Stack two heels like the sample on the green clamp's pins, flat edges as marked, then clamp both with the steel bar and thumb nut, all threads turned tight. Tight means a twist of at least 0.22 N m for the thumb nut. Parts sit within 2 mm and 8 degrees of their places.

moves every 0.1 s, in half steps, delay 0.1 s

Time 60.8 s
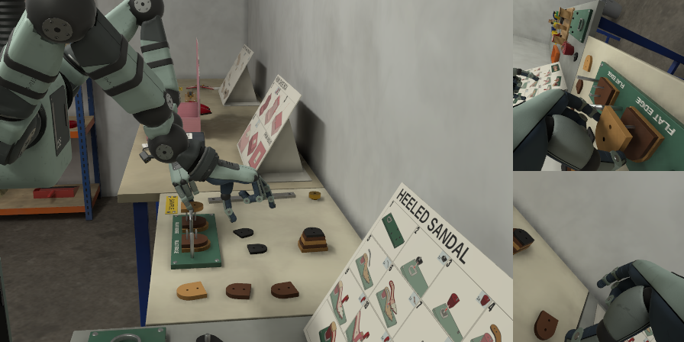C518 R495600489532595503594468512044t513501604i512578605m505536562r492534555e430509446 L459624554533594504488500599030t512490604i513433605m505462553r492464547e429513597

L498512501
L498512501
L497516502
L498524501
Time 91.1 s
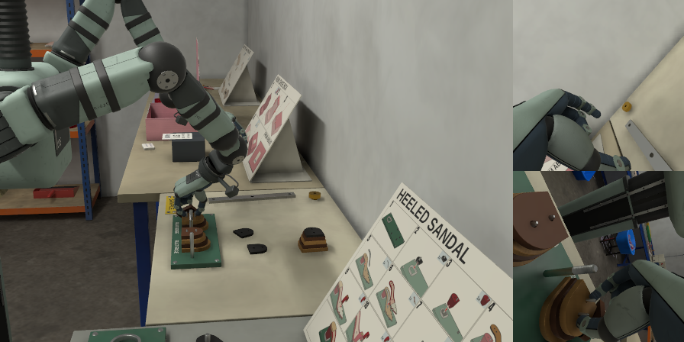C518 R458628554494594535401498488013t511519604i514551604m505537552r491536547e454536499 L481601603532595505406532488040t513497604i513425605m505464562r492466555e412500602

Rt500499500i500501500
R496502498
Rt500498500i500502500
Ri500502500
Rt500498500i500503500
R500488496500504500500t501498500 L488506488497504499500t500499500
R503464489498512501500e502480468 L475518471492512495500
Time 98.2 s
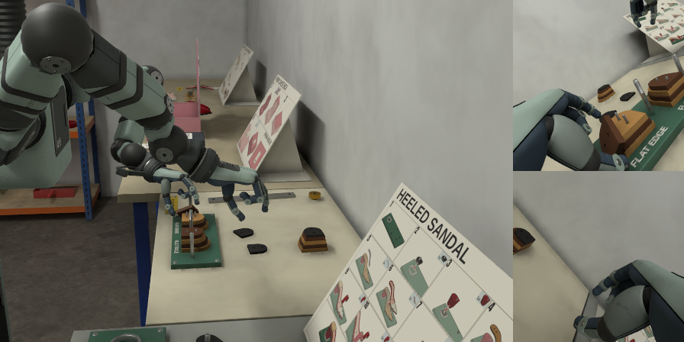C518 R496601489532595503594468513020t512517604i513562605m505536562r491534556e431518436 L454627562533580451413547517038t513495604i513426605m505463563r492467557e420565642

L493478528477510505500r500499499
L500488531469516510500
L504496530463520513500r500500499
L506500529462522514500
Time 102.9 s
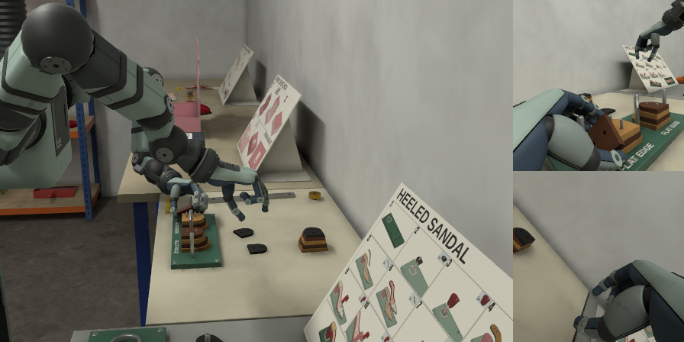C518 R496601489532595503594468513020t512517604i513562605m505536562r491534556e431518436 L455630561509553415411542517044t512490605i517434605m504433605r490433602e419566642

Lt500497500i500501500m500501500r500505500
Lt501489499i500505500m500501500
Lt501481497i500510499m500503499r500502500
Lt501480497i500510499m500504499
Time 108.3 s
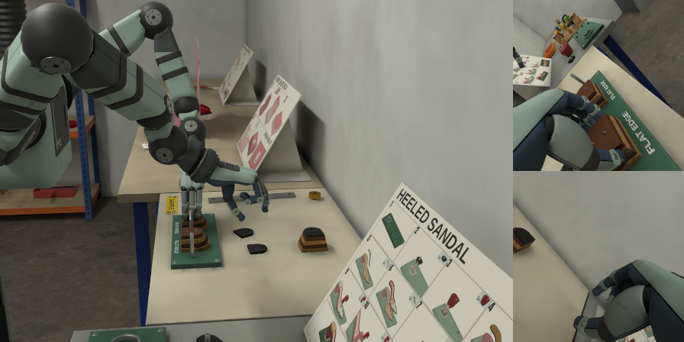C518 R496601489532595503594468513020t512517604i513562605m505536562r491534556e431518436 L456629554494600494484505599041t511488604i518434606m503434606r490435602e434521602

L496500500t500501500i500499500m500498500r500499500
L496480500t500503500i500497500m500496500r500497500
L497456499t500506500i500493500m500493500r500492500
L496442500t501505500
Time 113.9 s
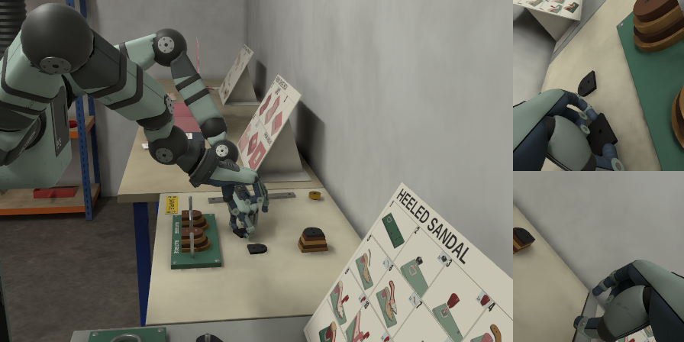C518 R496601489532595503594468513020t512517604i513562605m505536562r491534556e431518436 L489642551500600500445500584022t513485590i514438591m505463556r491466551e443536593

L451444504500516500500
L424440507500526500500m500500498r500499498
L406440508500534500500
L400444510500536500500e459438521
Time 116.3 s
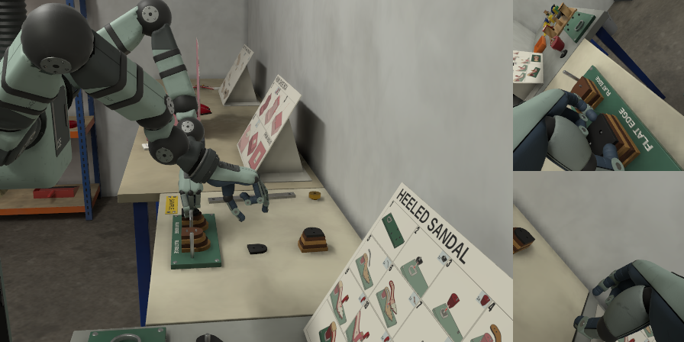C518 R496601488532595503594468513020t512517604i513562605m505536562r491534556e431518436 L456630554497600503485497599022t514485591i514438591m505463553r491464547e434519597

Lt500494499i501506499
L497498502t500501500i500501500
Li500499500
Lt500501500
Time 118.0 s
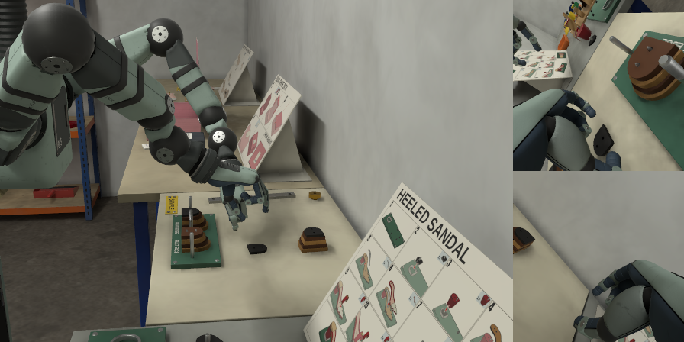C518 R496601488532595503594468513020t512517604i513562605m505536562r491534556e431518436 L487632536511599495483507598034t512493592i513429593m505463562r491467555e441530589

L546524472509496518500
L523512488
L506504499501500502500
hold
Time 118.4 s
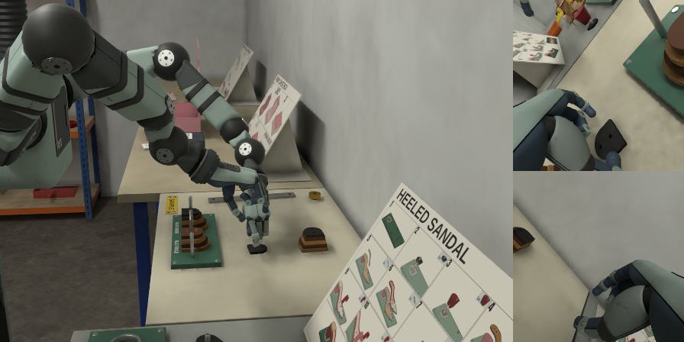C518 R496601488532595503594468513020t512517604i513562605m505536562r491534556e431518436 L495636530500600500481500598034t512493592i513429593m505463562r491467555e445543582

L497498502
hold
hold
L497510499
L494522499
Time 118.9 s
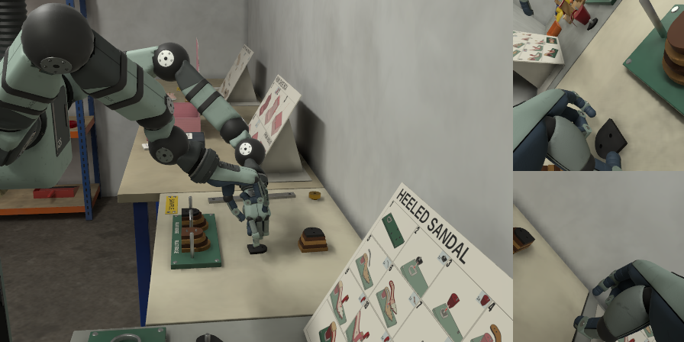C518 R496601488532595503594468513020t512517604i513562605m505536562r491534556e431518436 L495636530500600500481500598034t512493592i513429593m505463562r491467555e445543582

L496526500
L498520501t501498499i500502499
L498516501t501494498i500505498
L498508501i500505499
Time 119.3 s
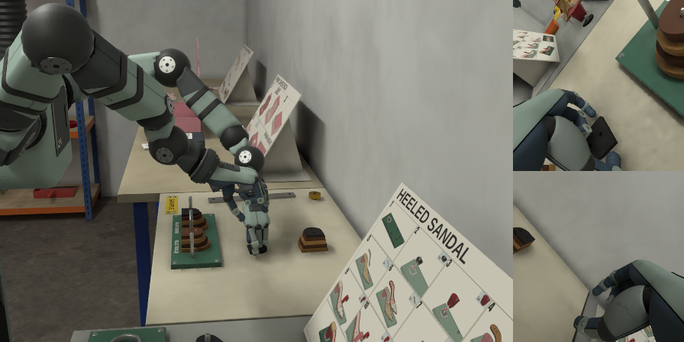C518 R496601488532595503594468513020t512517604i513562605m505536562r491534556e431518436 L495641530500600500481500598033t512492592i513429593m505463562r491467555e446547581

L497506502498500501500i500504499
Lt501496500i501505500
Lt501496500
Li501505500
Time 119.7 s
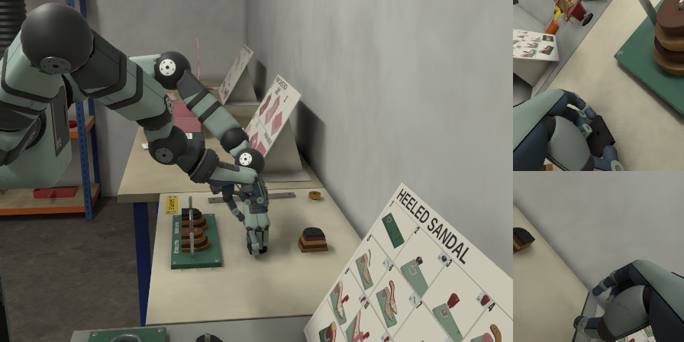C518 R496601488532595503594468513020t512517604i513562605m505536562r491534556e431518436 L495642530500600500481500598025t513487590i513435591m505463562r491467555e446548581

Lt500499500i500501500
Lt500495500i500505499m500500498r500499499
Lt500490498i501509497m500500497r500500497
Lt501489498i502510497
L497498502t501489498i502511497m500500497r500500498
L497476502t501489498m500500497r500500498
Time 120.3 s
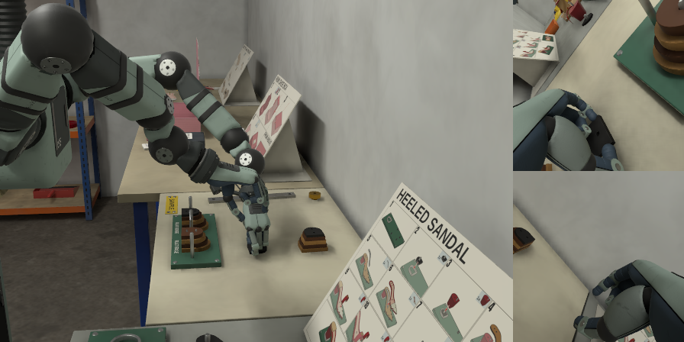C518 R496601488532595503594468513020t512517604i513562605m505536562r491534556e431518436 L495642530500600500481500598022t513485590i514437591m505463560r491466553e446549581

L496450500r500500498
L490430499t501488497m500500497r500500498
L478422499
L455428499500502500500m500500498r500499498
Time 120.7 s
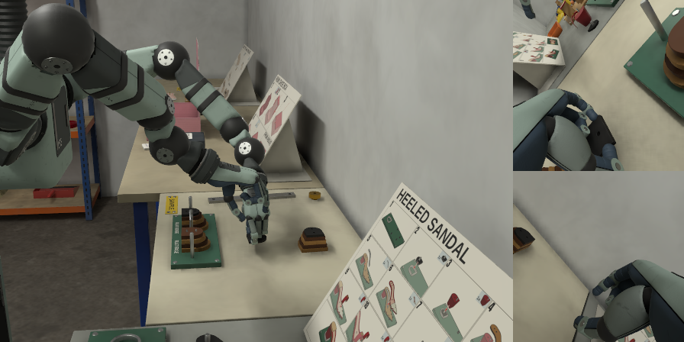C518 R496601488532595503594468513020t512517604i513562605m505536562r491534556e431518436 L495634530500600500481500598022t513485591i514438591m505463557r491466551e445541582

L431442498m500500498r500499498
L404460496500504500500e465426508
L385478496502504499500e464434506
L380494496502504499500m500499499r500499499e468450498
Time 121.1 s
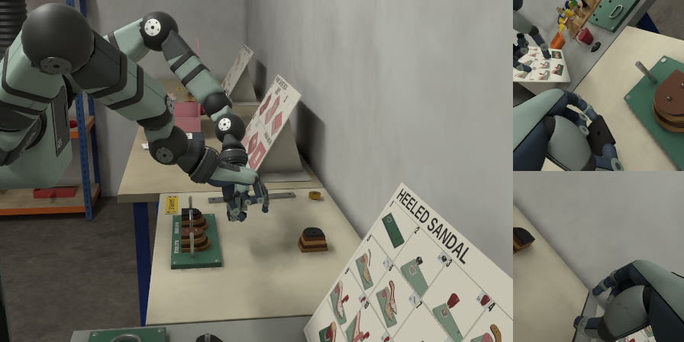C518 R496601488532595503594468513020t512517604i513562605m505536562r491534556e431518436 L481621529500600500483500598022t513485591i514437591m505463554r491465548e438524583

L389506495500504500500
L426524498500504500500
L465536500
L488528500
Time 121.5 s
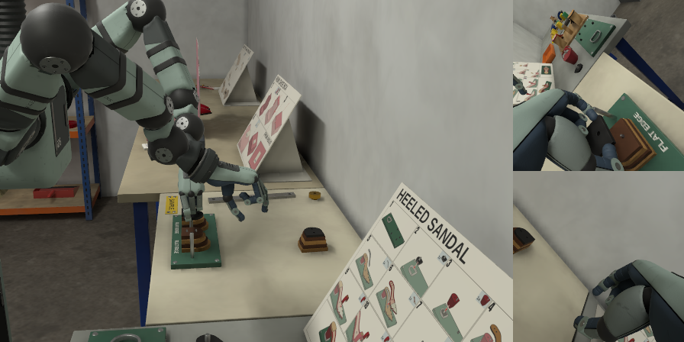C518 R496601488532595503594467513020t512517604i513562605m505536562r491534556e431518436 L459623528501600500485500599022t513485591i514437591m505462553r491464547e433516582

hold
hold
hold
L497498502
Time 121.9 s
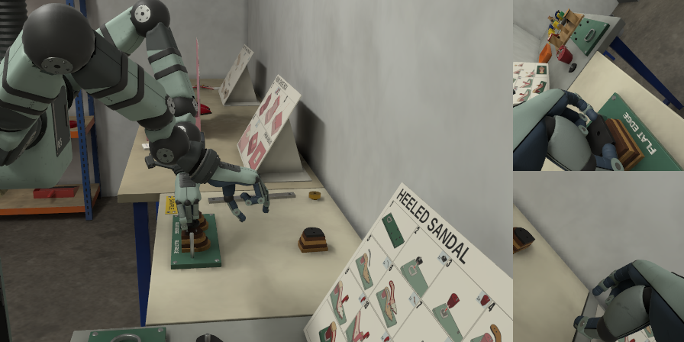C518 R496601488532595503594468513020t512517604i513562605m505536562r491534556e431518436 L458626528501600501485500599022t513485591i514437591m505462553r491464547e435518582

hold
L499498503
hold
L498498504
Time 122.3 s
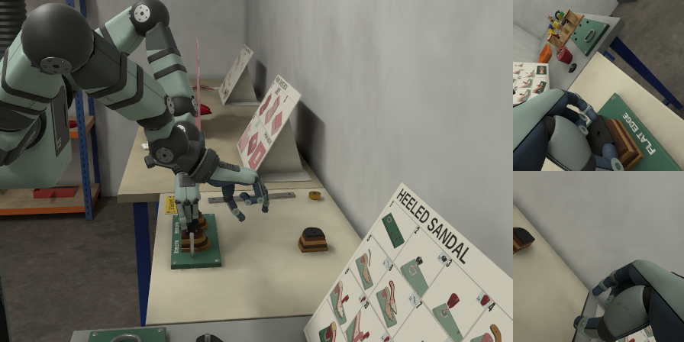C518 R496601488532595503594468513020t512517604i513562605m505536562r491534556e431518436 L458626528501600501486500599022t513485591i514437591m505462553r491464547e435518582

hold
hold
hold
L500504500501498502500
L502510499502498503500
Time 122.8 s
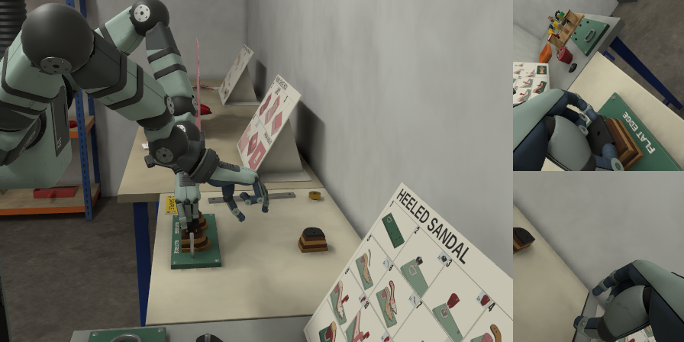C518 R496601488532595503594468513020t512517604i513562605m505536562r491534556e431518436 L458626528501600501485500599022t513485591i514437591m505462553r491464547e434518582

L500512500502498503500
L499512503
L499512503
L498510501
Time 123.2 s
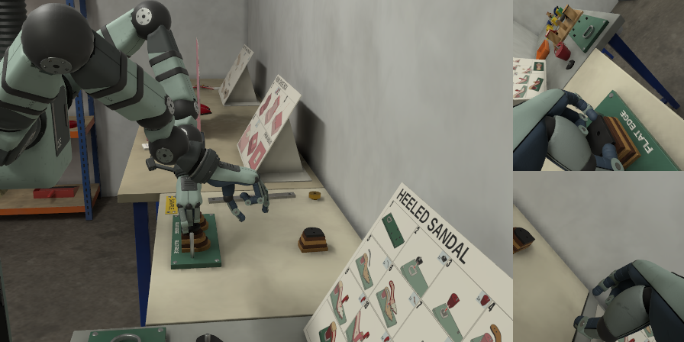C518 R496601488532595503594468513020t512517604i513562605m505536562r491534556e431518436 L459629528499600502484498599022t513485591i514437591m505462553r491464547e436520581

L497506502
hold
hold
Lt502492498i501509497
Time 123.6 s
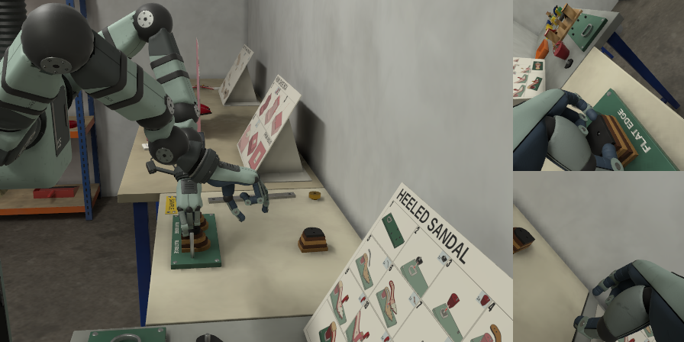C518 R496601488532595503594468513020t512517604i513562605m505536562r491534556e431518436 L459630528499600502484498599022t513485591i514437591m505462553r491464547e436521581

L498498501t501497499i500503499
Lt500501500i500499500
hold
Lt499502500
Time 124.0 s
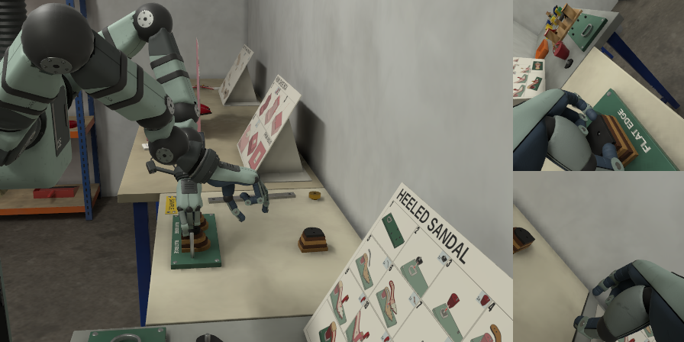C518 R496601488532595503594468513020t512517604i513562605m505536562r491534556e431518436 L459630528499600502484498599023t513485591i514436591m505462553r491464547e436521581

L497494502
L498472504
L500448507499494498500
L508436525494474499500i500499500m500500501r500500501
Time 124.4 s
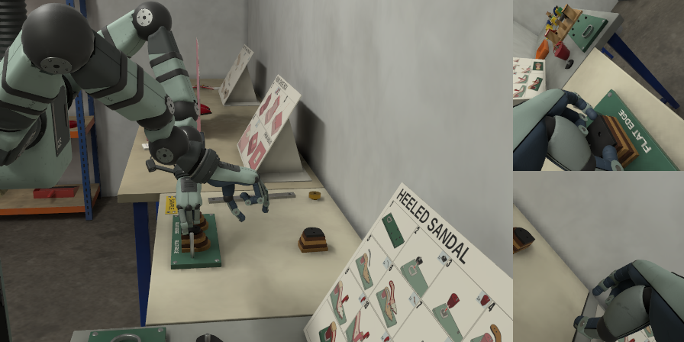C518 R496601488532595503594468513020t512517604i513562605m505536562r491534556e431518436 L459628528499600502484498599025t513487591i514436591m505462553r491464547e435519581

L517440546488452500500t500499500m500501505r500501504
L524466565486434499500i499499500m500500505
L528496577482422497500m500500505r500501505
L529514578482418494500t501500500m500500505r500501504
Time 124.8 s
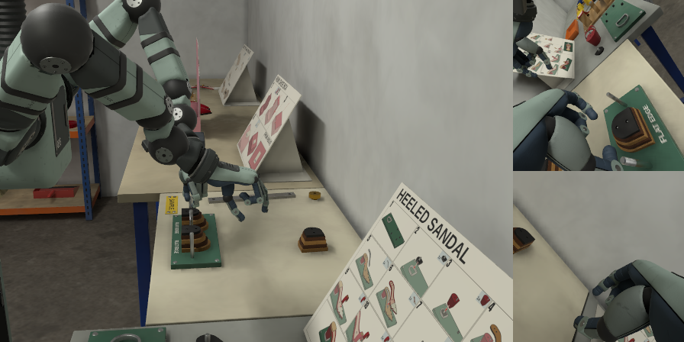C518 R496601488532595503594467513020t512517604i513562605m505536562r491534556e431518436 L462617537500600495453504588024t513486591i514435591m505463557r491465550e428511591

L528520577486416492500r500501504
L528522577489416490500
L527522575492416491500
L523520568496422493500m500500501
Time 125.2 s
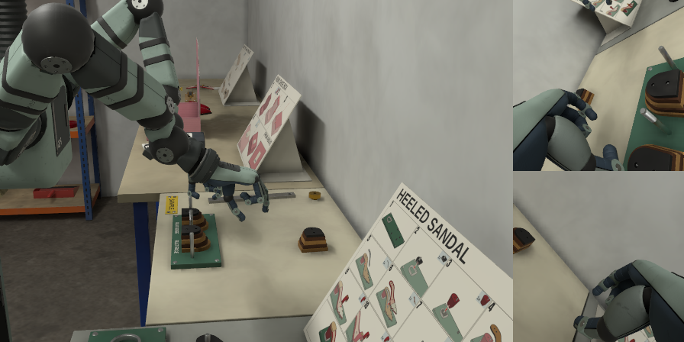C518 R496601489532595503594468513020t512517604i513562605m505536562r491534556e431518436 L469620553511599487411516544024t513486591i513435591m505463562r491466555e429513596

L523518561497428495500
L525518560499428498500
L530518564502424499500e523536430
L534518571503418501500e527546464
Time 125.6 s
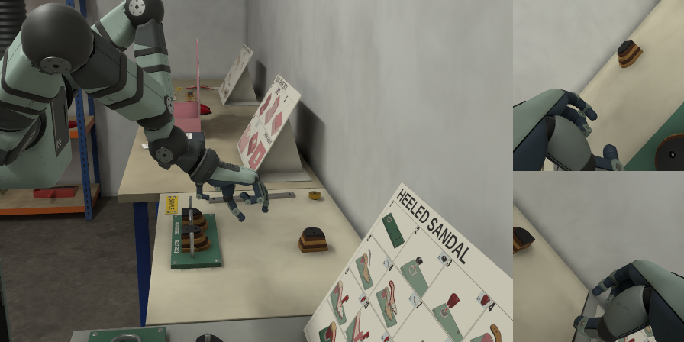C518 R496601488532595503594468513020t512517604i513562605m505536562r491534556e431518436 L475625567520598494402519490024t513486591i513435591m505463562r491466555e432515580

L534520575500414504500e533550501
L534520578500412507500e532548513
L532520579496412509500
L531520577495414510500
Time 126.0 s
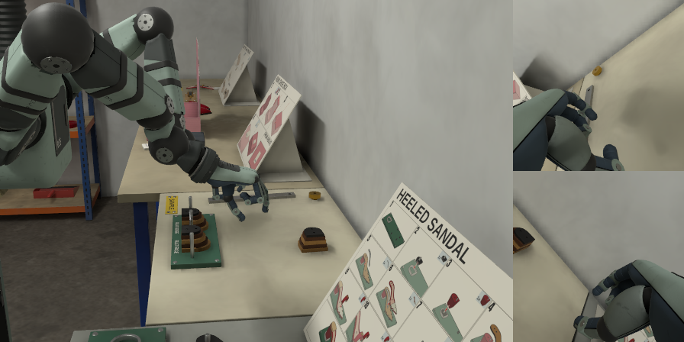C518 R496601489532595503594468513020t512517604i513562605m505536562r491534556e431518436 L483629583517598506426517435024t513486591i513435591m505463562r491466555e438524578

L531520577491416512500
L531520577488418512500
L531520577486418508500
L526516569487428506500
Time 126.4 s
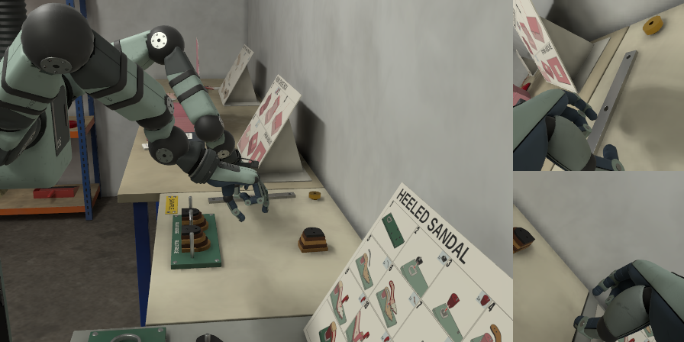C518 R496601488532595503594468513020t512517604i513562605m505536562r491534556e431518436 L490633600505600507478508403024t513486591i513435591m505463562r491466555e443536583

L520512551490446504500
L512506530494466501500
L503500512497486499500
hold
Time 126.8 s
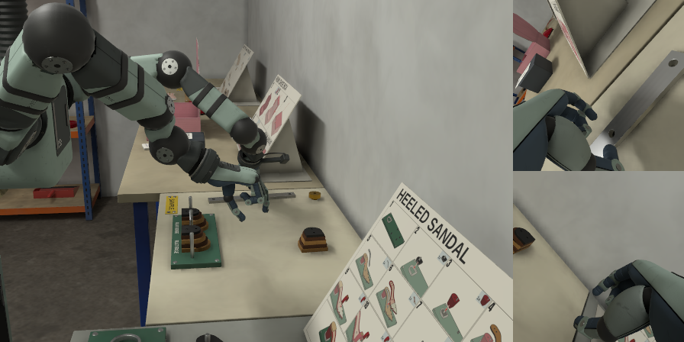C518 R496601489532595503594468513020t512517604i513562605m505536562r491534556e431518436 L494636610500600500520501402024t513486591i513435591m505463562r491466555e447549584

hold
hold
L499510498
L500520496
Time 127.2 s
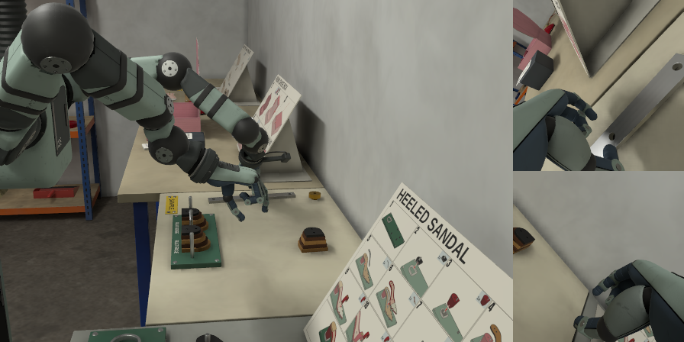C518 R496601488532595503594468513020t512517604i513562605m505536562r491534556e431518436 L494636611500600500521500402024t513486591i513435591m505463562r491466555e447549584

L498524497
L497520499t500499500i500502500
L497516502t500495500i500505500
L497510502
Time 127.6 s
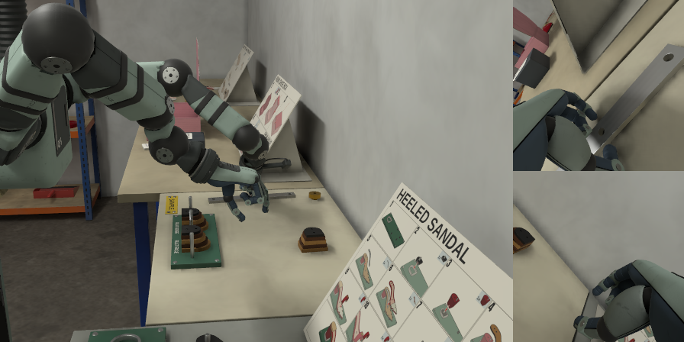C518 R496601488532595503594468513020t512517604i513562605m505536562r491534556e431518436 L495641610500600500521500402024t513486591i513435591m505463562r491466555e447553583

Li500505501
Li500504501
L497504499498500501500i500504501
L497504499t501498500i501505501
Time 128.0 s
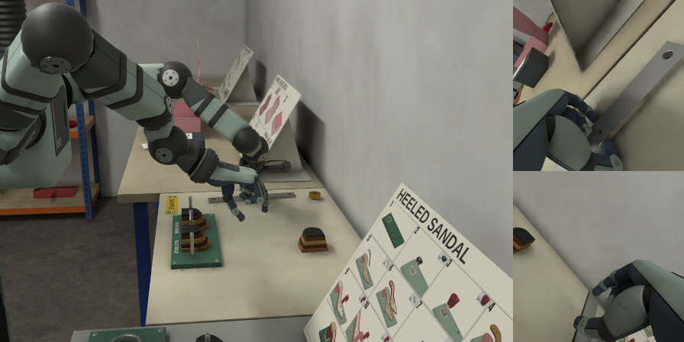C518 R496601488532595503594467513020t512517604i513562605m505536562r491534556e431518436 L495642610500600501521501402017t513481591i514441591m505463562r491466555e447554583

Lt501497500
Lt501496500i500499500
Lt500499499i500501499
Lt500496498i500505498m500500498r500500498
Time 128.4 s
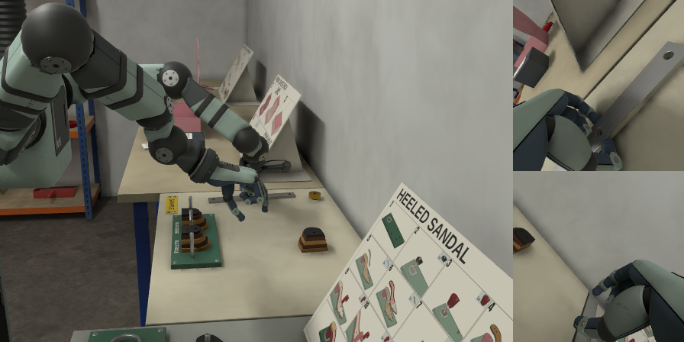C518 R496601489532595503594467513020t512517604i513562605m505536562r491534556e431518436 L495642610500600500521500402013t514479591i515444591m505463562r491466555e447555583

L496500498t500493497i501510497m500500497
L492484491500506500500t501492498i502510497r500500497
L487466482500512500500i502510497m500500497
L481458469499522498500t501490497i502511496r500500498
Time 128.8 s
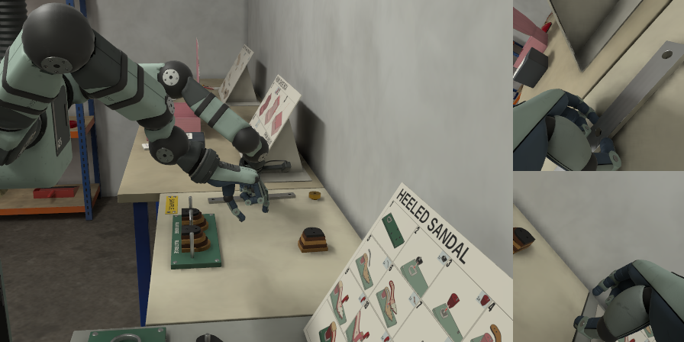C518 R496601489532595503594468513020t513517604i513562605m505536562r491534556e431518436 L495641609500600500519500402012t514479590i514444591m505463560r491466553e447553583

L474460455499532498500t501490496m500500497r500500498
L469468446500538500500r500500498
L469476446500538500500
L471480445500538500500m500500498r500500498e485456483
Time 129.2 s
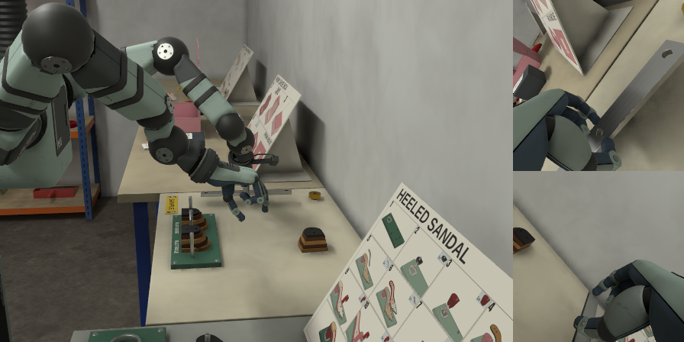C518 R496601489532595503594468513020t512517604i513562605m505536562r491534556e431518436 L490634600500600500498500400012t514479591i515445592m505463557r491466551e444539584

L471480445500538500500e483458480
L471480445498538501500
L469480446498538501500m500500498r500499498
L469480446499538498500
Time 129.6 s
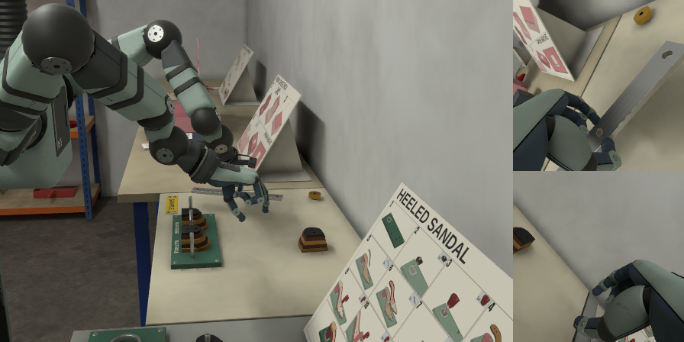C518 R496601488532595503594468513020t512517604i513562605m505536562r491534556e431518436 L484631588500600500469499405012t515479591i515445592m505463555r491466549e441529581

L469482446499538498500
L469482446500538500500
L471482445500538500500m500499499r500499499
L471480445500538500500
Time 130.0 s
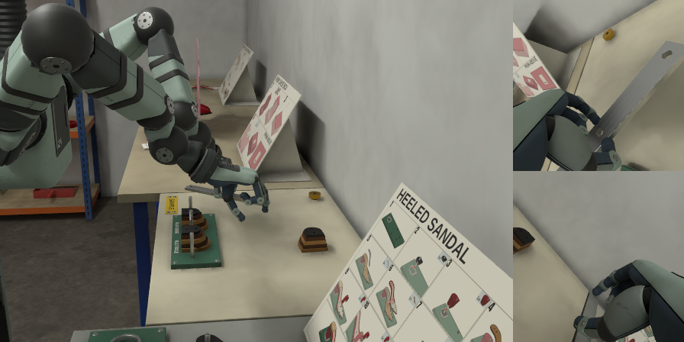C518 R496601488532595503594468513020t512517604i513562605m505536562r491534556e431518436 L478627577500600499444499417012t515479591i515445592m505463553r491465547e437523577

L469480446498538501500
L469480446498538501500
L470480448500538500500
L469482446500538500500
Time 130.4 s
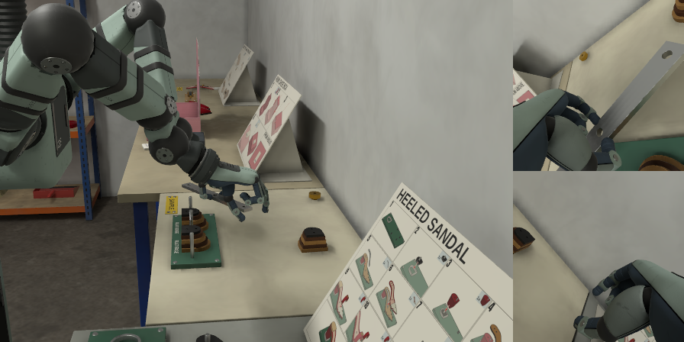C518 R496601488532595503594468513020t512517604i513562605m505536562r491534556e431518436 L472624565499600499423499437013t515479591i515445592m505462553r491464547e433517574

L469482446500538500500
L472480447500538500500
L472482447498538501500
L470486448498536501500
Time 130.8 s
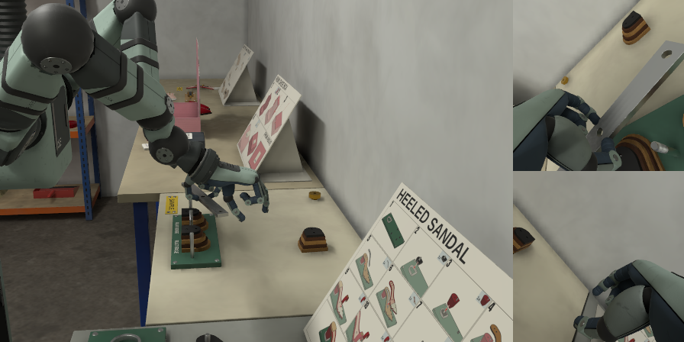C518 R496601488532595503594468513020t512517604i513562605m505536562r491534556e431518436 L466620553499600500408499461013t515479591i515445592m505462553r491464547e429513570

L472490454499532498500
L479502466499524498500e507508496
L487510480500516500500e518520503
L495510491e515516505
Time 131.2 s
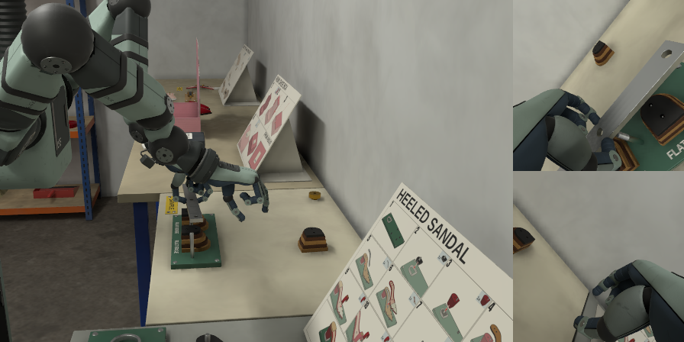C518 R496601488532595503594468513020t512517604i513562605m505536562r491534556e431518436 L461619543499600500401499484013t515479591i515445592m505462553r491464547e427511569

L497502499
hold
hold
hold
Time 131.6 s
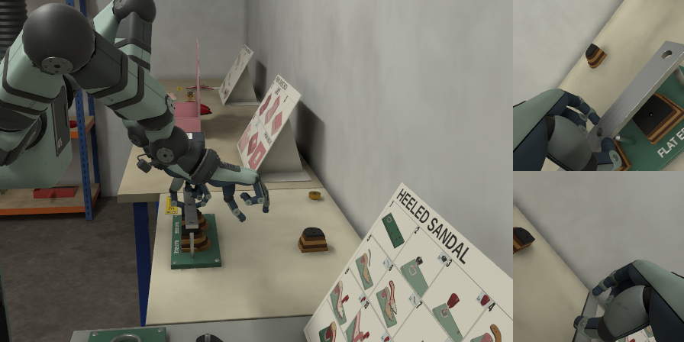C518 R496601489532595503594468513020t512517604i513562605m505536562r491534556e431518436 L460621541498600500401498487013t515479591i515445592m505462553r491464547e429513569

hold
L499498503503502498500
L501500502505504497500e509512499
L501504502505504497500e515518505
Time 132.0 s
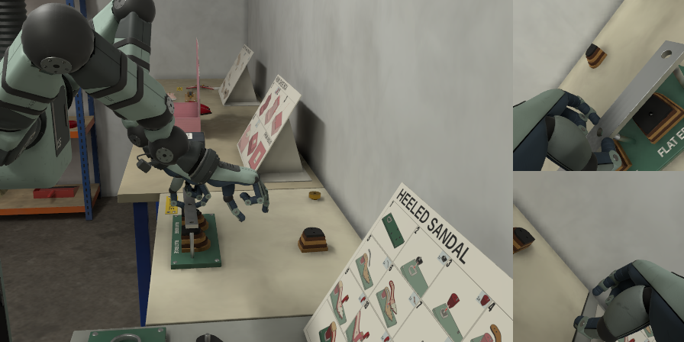C518 R496601488532595503594468513020t512517604i513562605m505536562r491534556e431518436 L460621542499600501401499487013t515479591i515445592m505462553r491464547e429513568

L499508503e516520507
L499508503
L498506501
hold
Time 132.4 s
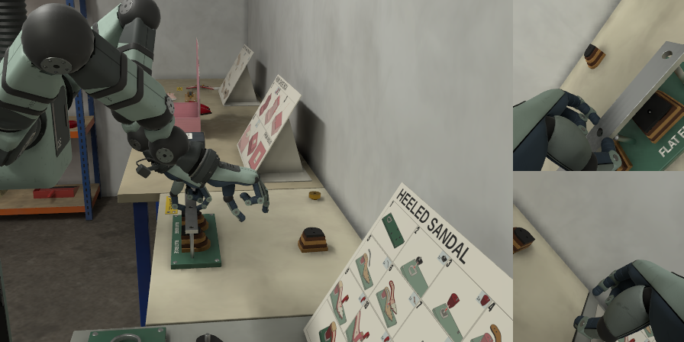C518 R496601488532595503594468513020t512517604i513562605m505536562r491534556e431518436 L461623542500600503401500489012t515479591i515445592m505462553r491464547e431517569

hold
hold
L497498502
L497500502499500503500
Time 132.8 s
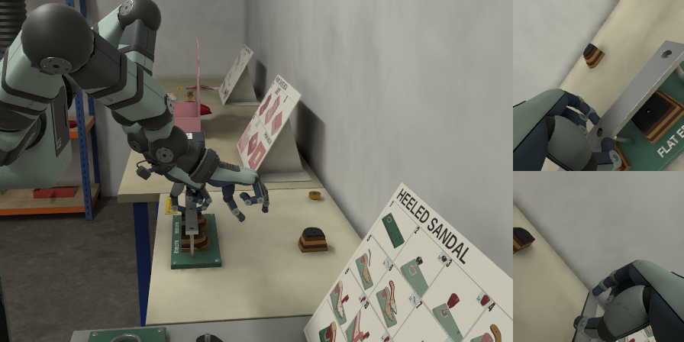C518 R496601488532595503594468513020t512517604i513562605m505536562r491534556e431518436 L461623542500600503401500489013t515479591i515445592m505462553r491464547e432517569

L498502501
L498506501
L497510502t500490496i502511494r500499500e510514501
L497512502e516522507
